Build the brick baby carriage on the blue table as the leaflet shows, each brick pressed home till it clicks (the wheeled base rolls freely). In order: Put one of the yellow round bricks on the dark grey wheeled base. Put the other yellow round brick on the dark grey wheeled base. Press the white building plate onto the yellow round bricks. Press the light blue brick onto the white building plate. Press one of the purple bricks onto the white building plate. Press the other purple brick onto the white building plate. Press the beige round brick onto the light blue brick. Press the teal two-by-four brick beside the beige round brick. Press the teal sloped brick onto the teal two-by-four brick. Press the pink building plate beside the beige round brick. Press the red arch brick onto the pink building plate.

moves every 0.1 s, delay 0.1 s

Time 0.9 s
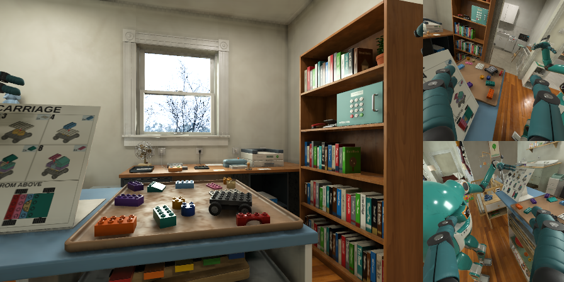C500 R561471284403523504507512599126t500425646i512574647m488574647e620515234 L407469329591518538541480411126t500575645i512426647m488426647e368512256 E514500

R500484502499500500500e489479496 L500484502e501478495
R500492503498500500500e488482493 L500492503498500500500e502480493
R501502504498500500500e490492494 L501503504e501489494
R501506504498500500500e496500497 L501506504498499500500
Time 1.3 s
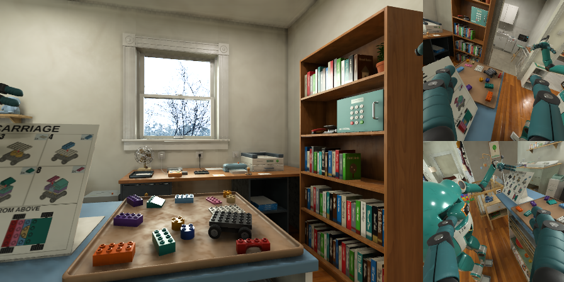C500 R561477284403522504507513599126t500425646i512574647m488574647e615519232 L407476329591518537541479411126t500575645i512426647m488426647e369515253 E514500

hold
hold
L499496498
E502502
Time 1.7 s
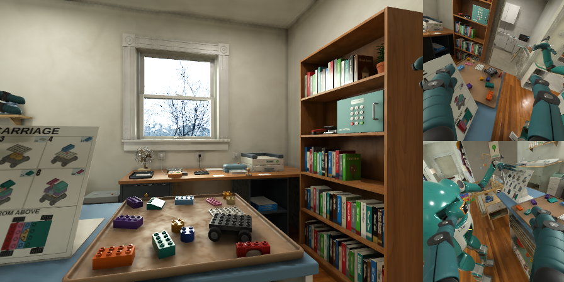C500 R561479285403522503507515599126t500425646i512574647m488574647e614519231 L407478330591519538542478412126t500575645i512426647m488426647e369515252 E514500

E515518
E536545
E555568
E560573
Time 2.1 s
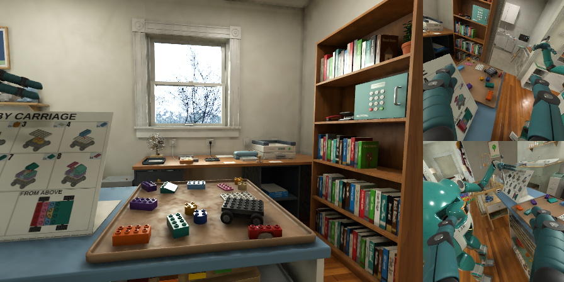C504 R564477281403522509512515598126t500425646i512574647m488574647e614517224 L412476334592519533537478410126t500575645i512426647m488426647e370513259 E517504

E545555
hold
hold
hold
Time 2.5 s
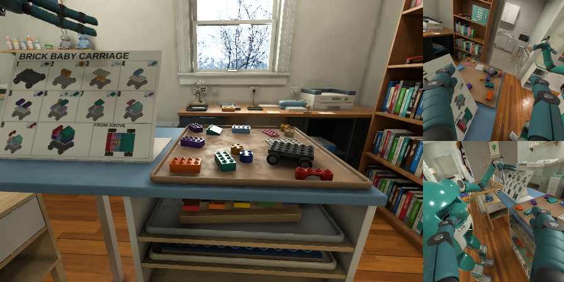C519 R574471266407522529533515593126t500425646i512574647m488574647e611511199 L437470350597519512517478404126t500575645i512426647m488426647e380507285 E529519

hold
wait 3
R499500500
R497501501498501498500
R494503504495502495500
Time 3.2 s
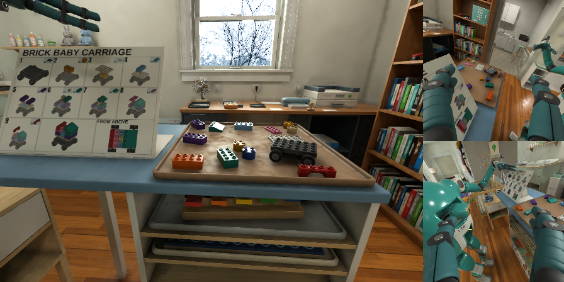C519 R574471265407523530534515593126t500425646i512574647m488574647e611511199 L438469350597519512516478404126t500575645i512426647m488426647e380507286 E529519

R491505506493503491500e507484499
R489508508491504488500e510479497 L500500500
R489511509488506485500e512474497
R491516509486508483500e512471496
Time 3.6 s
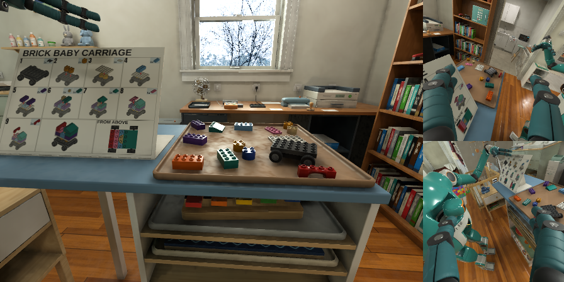C519 R570474268413539531541521589126t500425646i512574647m488574647e614505198 L438470350597519512516478404126t500575645i512426647m488426647e380507286 E529519

R494518508486511481500e513466493
R498522506486513480500e512463490
R504526504486515479500e511461488
R512527501487518478500e509458485
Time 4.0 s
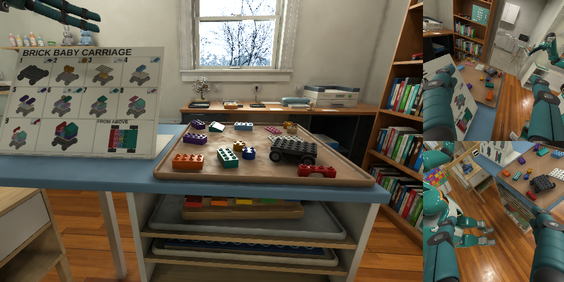C519 R569484271434568531561524576126t500425646i512574647m488574647e619491196 L438469350597519512516478404126t500575645i512426647m488426647e380507286 E529519

R519528498488520478500e507458481
R526526493489521478500e505458479
R532524488491522479500e503460476
R536522484493523481500e500463473
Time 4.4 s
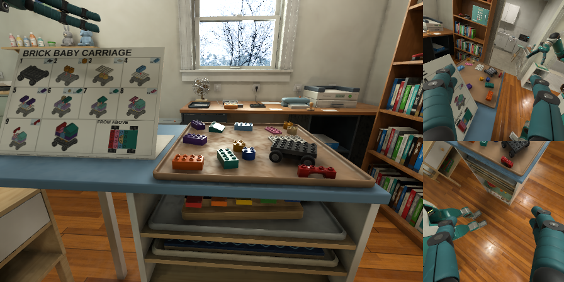C519 R577495270465588532583514554126t500425646i512574647m488574647e622474188 L438470350597519512516478404126t500575645i512426647m488426647e380507286 E529519

R538519481495522483500e498466471
R539515478497522485500e495469470
R537514475498521487500e494475471
R534509474499519489500e493479471
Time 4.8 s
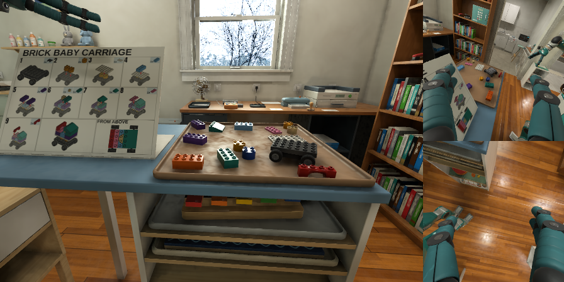C519 R596504261503595530598491519126t500425646i512574647m488574647e622459176 L438469350597519512516478404126t500575645i512426647m488426647e380507286 E529519

R529511474499517492500e493484473
R525507476500515493500e492484476
R520506479500512494500e494490480
R515504483501510496500e494494483
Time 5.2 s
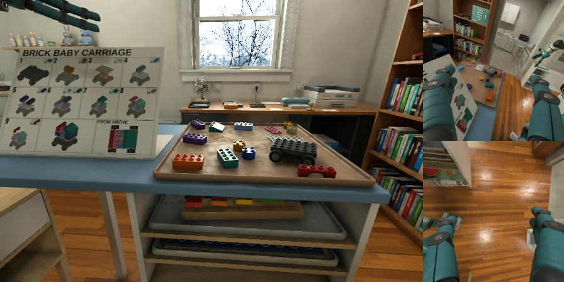C519 R609508250521594526598479495126t500425646i512574647m488574647e618451164 L438469350597519512516478404126t500575645i512426647m488426647e380507286 E529519

R511504486501508497500e495495486
R507502491501505498500e496496492
R503501496
hold
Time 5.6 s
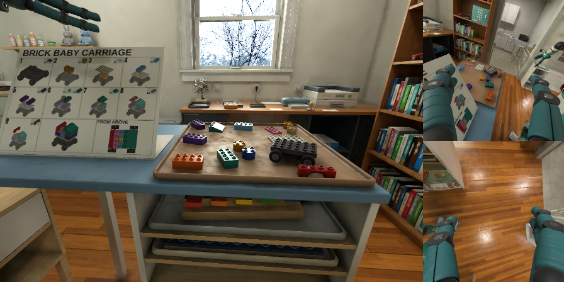C519 R613509245528593525596475485126t500425646i512574647m488574647e616449158 L438470350597519512516478404126t500575645i512426647m488426647e380507286 E529519

R500500500
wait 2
B501500502
B503501509
B507503520
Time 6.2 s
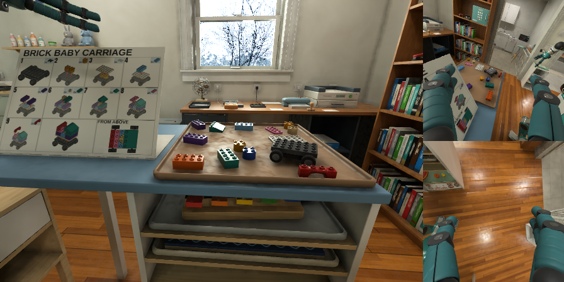C519 R613509245528593525596475486126t500425646i512574647m488574647e616449157 L438469350597519512516478404126t500575645i512426647m488426647e380507286 E529519

B511504531
B514506541
B517507549
B520509558
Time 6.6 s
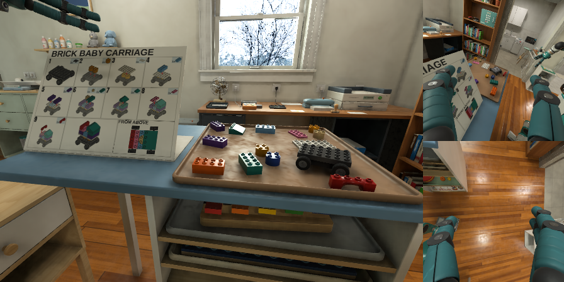C519 R613509245527593525596476486126t500425646i512574647m488574647e615449154 L438469350597519512516478404126t500575645i512426647m488426647e382507287 E529519

B522510565
B524511571
B525511575
B526512579
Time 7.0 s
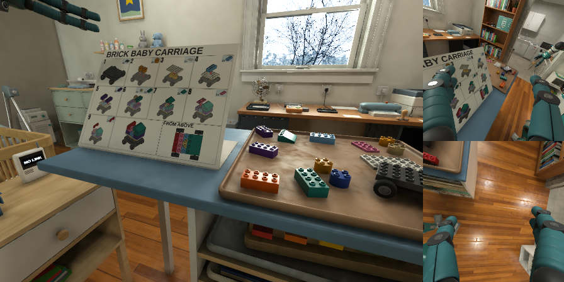C519 R613509245527593525596476486126t500425646i512574647m488574647e615449153 L438469350597519512516478404126t500575645i512426647m488426647e382507287 E529519

B527512581
B528512581
B527512580
B526512577
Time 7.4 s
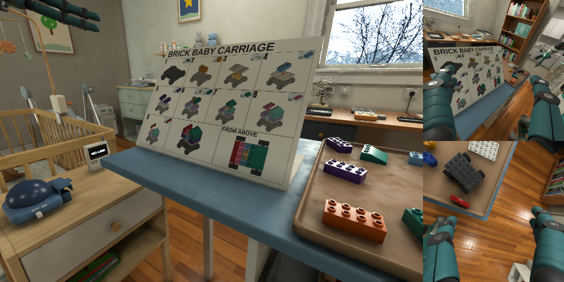C519 R613509245527593525596476486126t500425646i512574647m488574647e614449152 L438469350597519512516478404126t500575645i512426647m488426647e382507287 E529519

B525511574
B523510569
B521509563
B519508554
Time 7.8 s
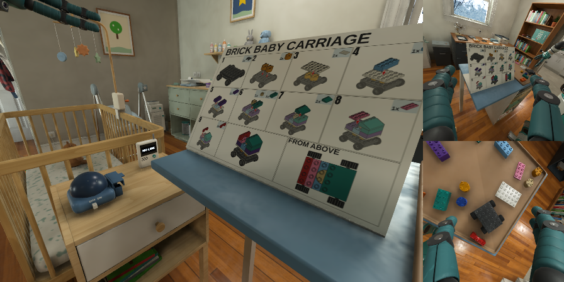C519 R613509245527593525596476486126t500425646i512574647m488574647e615449154 L438469350597519512516478404126t500575645i512426647m488426647e382507287 E529519

B516507546
B513506537
R499500499500500500500 B509504527
B505502516
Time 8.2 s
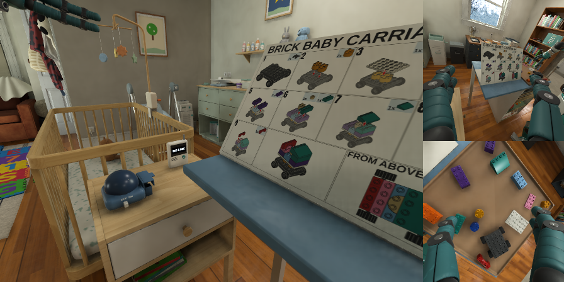C519 R613509245528593525596475486126t500425646i512574647m488574647e616449156 L438469350597519512516478404126t500575645i512426647m488426647e381507286 E529519

hold
hold
hold
hold
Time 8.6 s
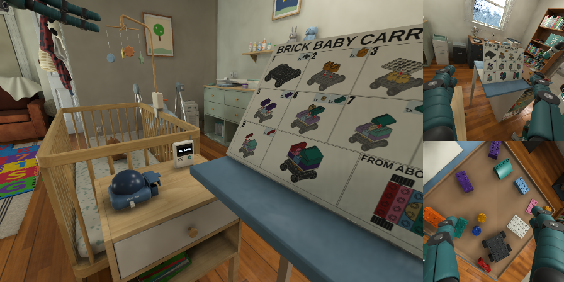C519 R613509245528593525596475486126t500425646i512574647m488574647e616449158 L438469350597519512516478404126t500575645i512426647m488426647e380507286 E529519

hold
E497500
E483499
E457498
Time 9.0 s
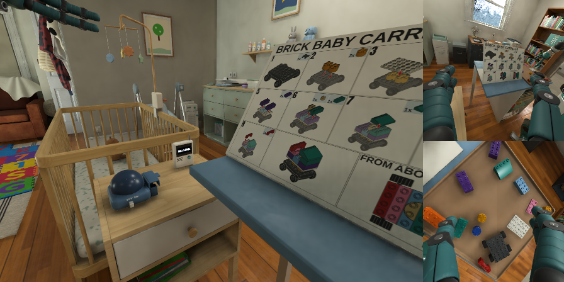C519 R613509245527593525596475486126t500425646i512574647m488574647e617449159 L437469350597519513517478404126t500575645i512426647m488426647e380507285 E529519

E424497
E393497
E368496
E352496
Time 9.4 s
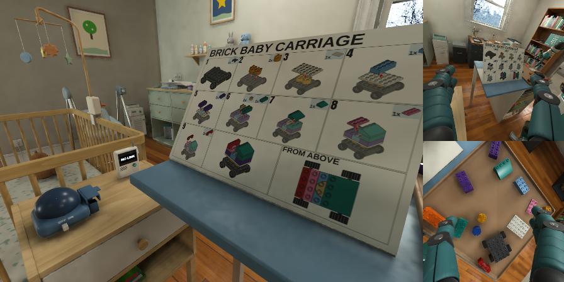C519 R601509281518593533595475518126t500425646i512574647m488574647e632449200 L401470323588519543547478414126t500575645i512426647m488426647e367507243 E510519

E347495
E352495
E369496
E394497
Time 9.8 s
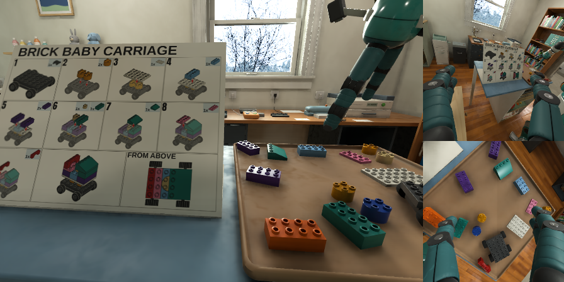C518 R548510330495593537566475571126t500425646i512574647m488574647e621449285 L362470245545519587589478459126t500575645i512426647m488426647e383508160 E473518

E427498
hold
hold
hold
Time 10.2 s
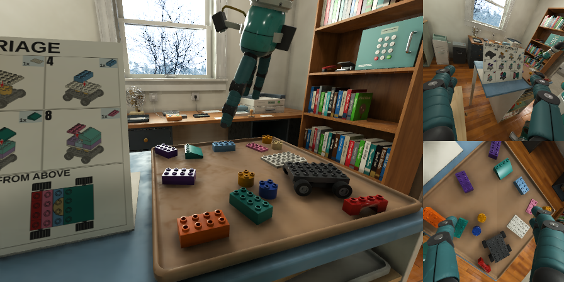C517 R513510340484593533540475588126t500425646i512574647m488574647e597450319 L363470202516519597597478489126t500575645i512426647m488426647e409508128 E455517

hold
hold
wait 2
R505504511498504499500t500507500i500493500m500493500
R510509523496509498500t500512500i500488500m500488500
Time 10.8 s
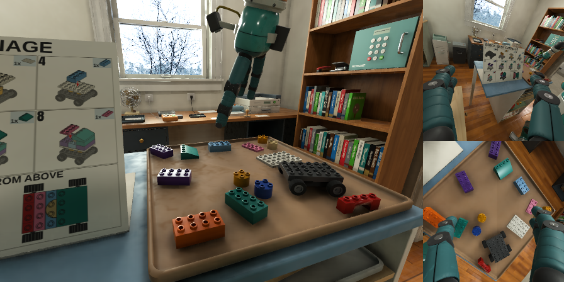C517 R512510341484593533540476588126t500425646i512573647m488573647e596450320 L363470200515519597597478490126t500575645i512426647m488426647e410508127 E455517

R514513533495513498500t500511500i500489500m500489500
R517514539494515498500t500509499i500490499m500490499
R519515542493516498500t500507500i500489500m500489500
R519516543493516499500t500506500i500489500m500489500
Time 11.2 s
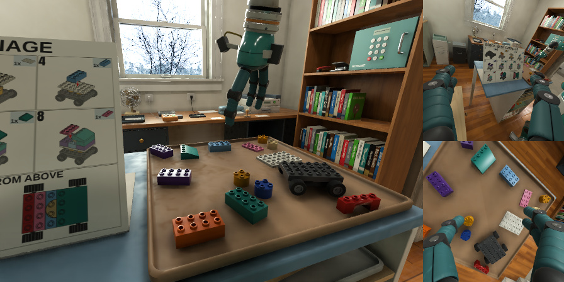C517 R519516355493596527556481581102t500439646i512558647m488558647e595451321 L363470200515519597597478490126t500575645i512426647m488426647e410508127 E455517

R519516543493516499500t500506500i500488500m500488500
R519516543493517499500t500507500i500489500m500489500
R520516544494517500500t500507500i500489500m500489500
R520516544494516500500t500508500i500488500m500488500
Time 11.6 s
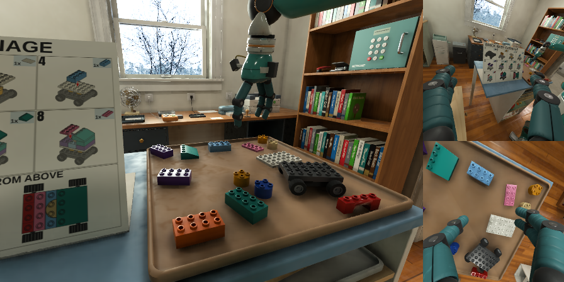C517 R527523373500599517574489566080t500447646i512544647m488544647e592455324 L363470200515519597597478490126t500575645i512426647m488426647e410508127 E455517

R519516543493516501500t500509500i500488500m500488500
R519516543493516501500t500509500i500488500m500488500e475513513
R519515542494516501500t500509500i500495500m500495500
R517513538495514501500t500511500i500494500m500494500
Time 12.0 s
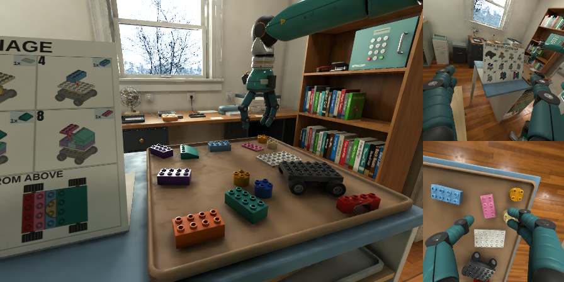C517 R536530391501600506588496548056t500458646i512531647m488531647e583461329 L363470200514519597597478490126t500575645i512426647m488426647e410507127 E455517

R514511531496512501500t500512500
R511508523497509501500t500501500i500498500m500498500
R507504513499505500500t500506499i500494499m500494499
Ri500499500m500499500
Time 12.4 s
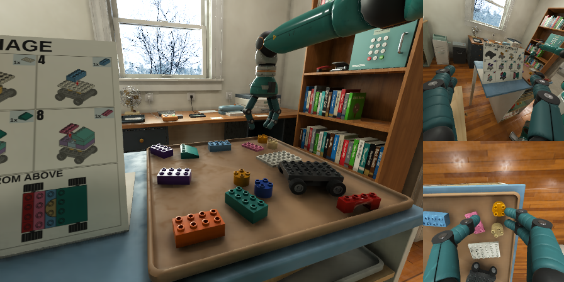C517 R541534402500600499594500534042t500468646i512527647m488527647e570468334 L363470200514519597597478490126t500575645i512426647m488426647e410507127 E455517

Rt500506499i500497499m500497499
Rt500510497i500494498m500494498
R501502501t500501500i500502500m500502500
R504510501
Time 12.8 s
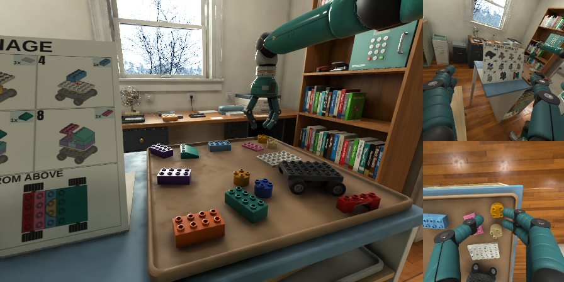C517 R541534403500600500594500533029t500476644i512522645m488522645e568469334 L363470200515519597597478490126t500575645i512426647m488426647e410508127 E455517

R507519501501500500500
R505522501
R502519501
R500511500
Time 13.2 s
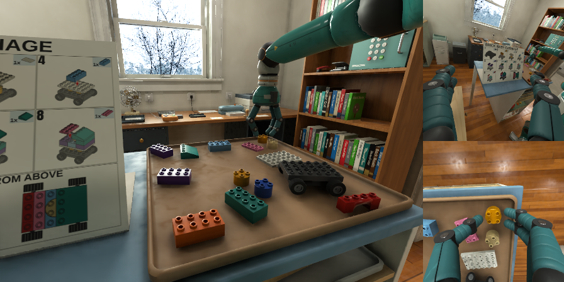C517 R544542404500600501594499533036t500473645i512526646m488526646e569471334 L363470200515519597597478490126t500575645i512426647m488426647e410508127 E455517

R500504500
hold
Rt500503500i500496500m500496500
Rt500504500
Ri500495500m500495500
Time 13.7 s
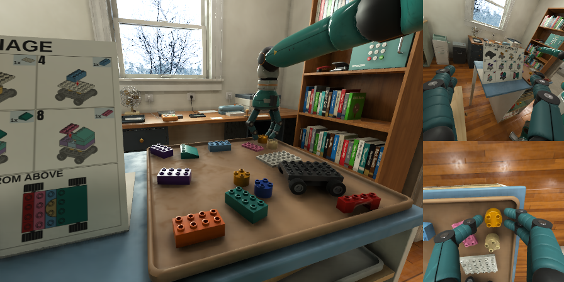C517 R544543404500600501594499533035t500473645i512526646m488526646e569473334 L363470200515519597597478490126t500575645i512426647m488426647e410508127 E455517

Rt500504500i500495500m500495500
Rt500504500i500496500m500496500
Rt500499500i500495500m500501500
Ri500495500m500501500
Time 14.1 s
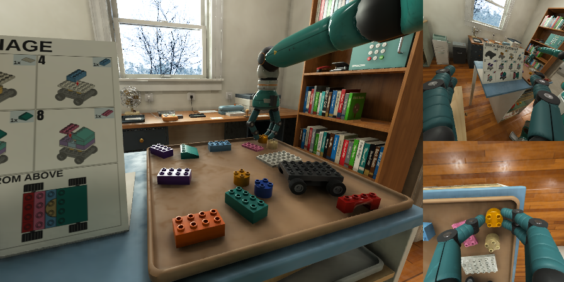C517 R544543404500600501594499533026t500477645i512520646m488521647e569473334 L363470200515519597597478490126t500575645i512426647m488426647e410508127 E455517

Rt500508498i500495498m500493498
Rt500518494i500491496m500487496
Rt500515495i500493497m500490497
Rt500514495i500491497m500489497
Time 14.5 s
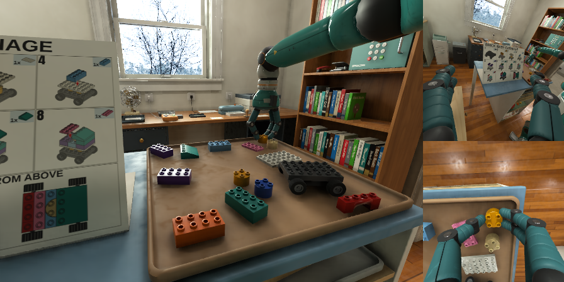C517 R544543404500600501594499533024t500478645i512518646m488520646e569473334 L363470200515519597597478490126t500575645i512426647m488426647e410508127 E455517

Rt500514494i500490496m500488496
Rt500515494i500489496
Rm500487495
hold
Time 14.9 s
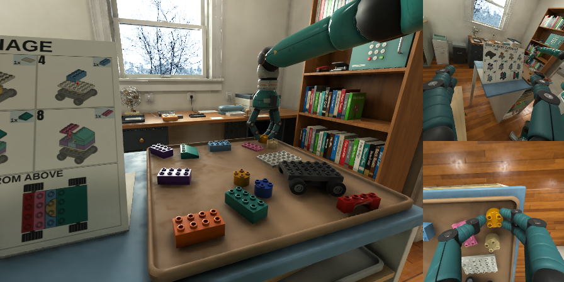C517 R544543404500600501594499533023t500479645i512518646m488520646e569473334 L363470200515519597597478490126t500575645i512426647m488426647e410508127 E455517

R500498499t500516494i500488496m500486495
R500488497
R500479492500501500500t500517494
R500480479500504500500t500517493m500485495
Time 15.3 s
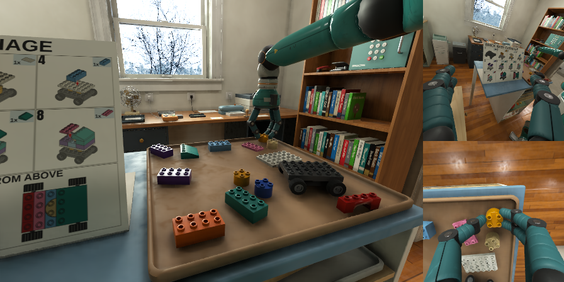C517 R544541403500600501594499533023t500479645i512518646m488520646e570471334 L363470200515519597597478490126t500575645i512426647m488426647e410508127 E455517

R501487465499506500500t500518493i500487495
R502492455499508500500t500519492i500486494m500484494
R501495450499509500500t500520492i500485495m500483494
R501496448499509500500
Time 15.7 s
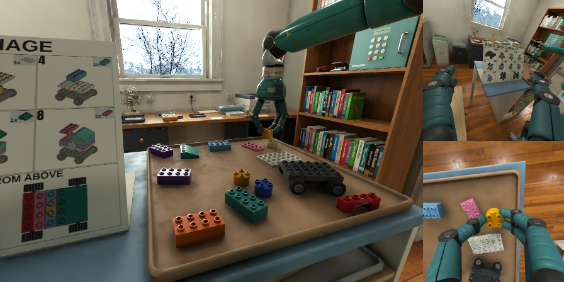C517 R544535390501600501597499525022t500479645i512518646m488520646e585463329 L363470200515519597597478490126t500575645i512426647m488426647e410508127 E455517

R501497448499509500500
R501497448498509501500
R501497448498510501500
R501497449499510500500
